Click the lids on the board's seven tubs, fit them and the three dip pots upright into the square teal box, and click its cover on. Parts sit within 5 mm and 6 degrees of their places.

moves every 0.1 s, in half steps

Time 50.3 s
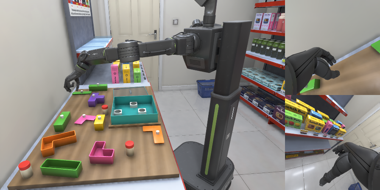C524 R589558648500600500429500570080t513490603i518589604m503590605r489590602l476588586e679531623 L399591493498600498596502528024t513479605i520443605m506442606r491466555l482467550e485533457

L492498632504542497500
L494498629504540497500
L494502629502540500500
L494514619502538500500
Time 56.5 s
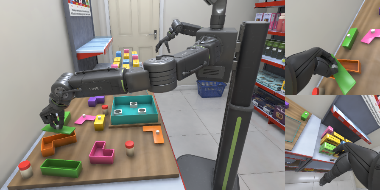C524 R535558589500600501407500536080t513490603i518589604m503590605r489590602l476588586e628530603 L422590385500600500593500462007t513470604i520452605m506450605r492464547l482465543e517536373

B487528544
B493517527
hold
hold
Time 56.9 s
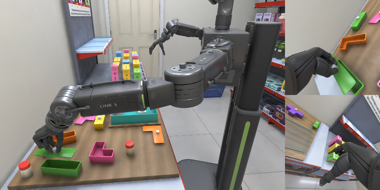C524 R526558573500600500404500527080t513490603i518589604m503590605r489590602l476588586e617531596 L432589361500600501596500471007t513470604i520452605m506450605r492464547l482465543e527536357

hold
hold
hold
hold
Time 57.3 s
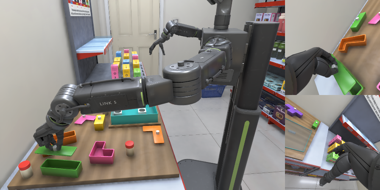C524 R526558575500600500404500528080t513490603i518589604m503590605r489590602l476588586e617530596 L432589362500600500596500470007t513470604i520452605m506450605r492464547l482465543e527536357

hold
hold
hold
hold
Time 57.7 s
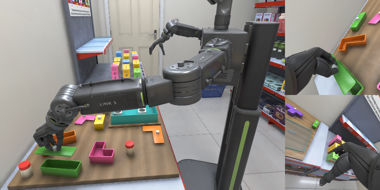C524 R526558575500600500404500528080t513490603i518589604m503590605r489590602l476588586e617530596 L431589362500600500596500470007t513470604i520452605m506450605r492464547l482465543e527536357

Lt500485495i498507498
hold
hold
hold
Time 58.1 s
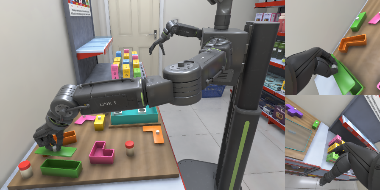C524 R526558575500600500404500528080t513490603i518589604m503590605r489590602l476588586e617530596 L431589362500600500596500470007t512471605i520453605m506450605r492464547l482465543e527536357

hold
hold
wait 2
L504506499498498500500
L506516499
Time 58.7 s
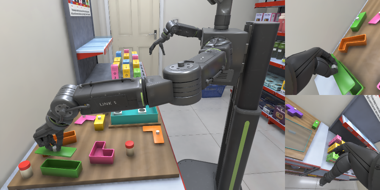C524 R526558575500600500404500528080t513490603i518589604m503590605r489590602l476588586e617530596 L432589362500600500596500471007t512471605i520453605m506450605r492464547l482465543e527536357

L510532498494496501500
L512542498492494501500
L512542498492494501500
L510532498494496501500
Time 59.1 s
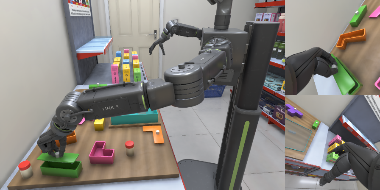C524 R526558575500600500404500528080t513490603i518589604m503590605r489590602l476588586e617530596 L433595361499600496596500473007t512471605i520453605m506450605r492464547l482465543e528537357

L506518499
L504506499498498500500
hold
hold
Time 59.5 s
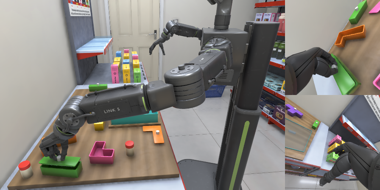C524 R526558575500600500404500528080t513490603i518589604m503590605r489590602l476588586e617530596 L433598361499600495597499475007t512471605i520453605m506450605r492464547l482465543e528537356

hold
L502504500
L502510500
L502512502498498500500
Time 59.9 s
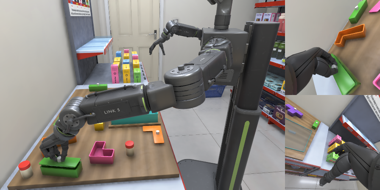C524 R526558575500600500404500528080t513490603i518589604m503590605r489590602l476588586e617530596 L433599361499600495597499475007t512471605i520453605m506450605r492464547l482465543e528538357

L502512502t502484494i498507497m499508497
L502510502
L502510500
L502510500
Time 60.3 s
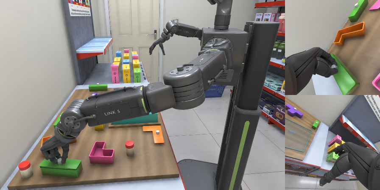C524 R526558575500600500404500528080t513490603i518589604m503590605r489590602l476588586e617530596 L433601361499600494597499476007t512471605i519453605m505450605r492464547l482465543e528538357

L502512500
L502514500
L502518500
L502522500
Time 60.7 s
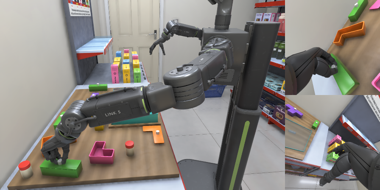C524 R526558575500600500404500528080t513490603i518589604m503590605r489590602l476588586e617530596 L433602361499600494597500476007t511470604i519453605m505450605r492464547l482465543e527539357

L502526500
Lt503484494i499506498
hold
hold
L502512498t502488496i499504498m500506497
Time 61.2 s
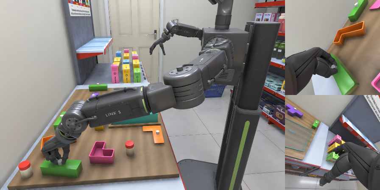C524 R527558575500600500404500528080t513490603i518589604m503590605r489590602l476588586e617530596 L434602361499600494597500476007t511470604i519453605m505450605r492464547l482465543e527539357

L502502498t501496499i500501499m500502499
L502500498t500501500i500499500m500499500
Lt500502500i500499500m500499500
Lt500502500i500498500m500498500
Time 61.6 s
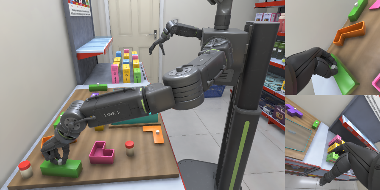C524 R526558575500600500404500528080t513490603i518589604m503590605r489590602l476588586e617530596 L433602361499600494597499476009t511472604i519452605m505449605r492464547l482465543e527539357

L504498499t500502500i500497500m500497500
L502486500t500506500i500493501m500494500r500501501l500500501
L502472500t501505500m500497500r500502502
L501462504500502500500t501506500i500493501m500496500r500501505l501502504
L502460510500504500500t501503500i500496500l500501503
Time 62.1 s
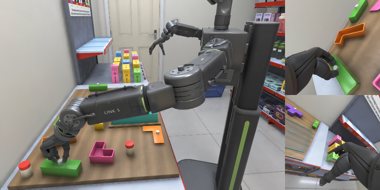C524 R526558575500600500404500528080t513490603i518589604m503590605r489590602l476588586e617530596 L433599361499600494597499475021t512477604i519445605m505444605r492466549l482465544e528538356

L500458531500510500500r500500503l501502505
L498458553502516500500r500500502
L495466582502524500500r500500502l501501503
L492480607502532500500
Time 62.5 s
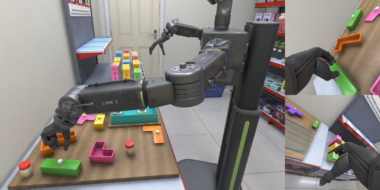C524 R526558575500600500404500528080t513490603i518589604m503590605r489590602l476588586e617530596 L433592369499600494595499468025t512479604i519442605m505442605r492466553l482467549e528536357

L491492624502536500500r500500502l500500501e462502527
L490498632504540499500e461502532
L491498636504540499500
L491498636504540499500r500500501
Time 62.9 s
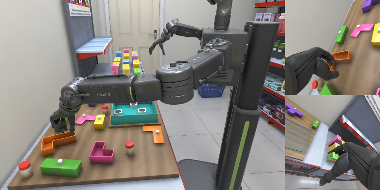C524 R526558575500600500404500528080t513490603i518589604m503590605r489590602l476588586e617531596 L430591390498600496585499448025t512479604i519442605m505442605r492466555l482467550e522537361

L489496636504540499500
L489498634504540499500
L489498634504540497500
L491500634502540498500
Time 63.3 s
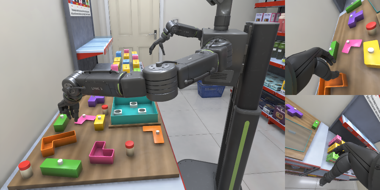C524 R526558575500600500404500528080t513490603i518589604m503590605r489590602l476588586e617531596 L428591413499600498571499429025t512479604i519442605m505442605r492466555l482467550e513539371

L491500636502540498500e446510583
L491502634502540500500e446508592
L491512624504536499500
L492528607502532500500
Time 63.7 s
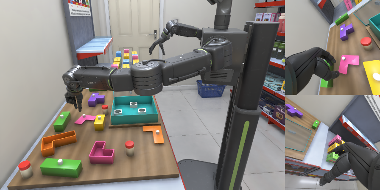C524 R526558575500600500404500528080t513490603i518589604m503590605r489590602l476588586e618530596 L426592433500600499555499416025t512479604i519442605m505442605r492466555l482467550e504541385

L495546580502524500500
L498558553500516500500
L501556526
L502542510
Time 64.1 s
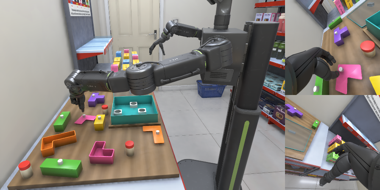C524 R526558575500600500404500528080t513490603i518589604m503590605r489590602l476588586e618530596 L425601447500600499542499409025t512479604i519442605m505442605r492466555l482467550e500546396

L502524502
hold
hold
hold
hold
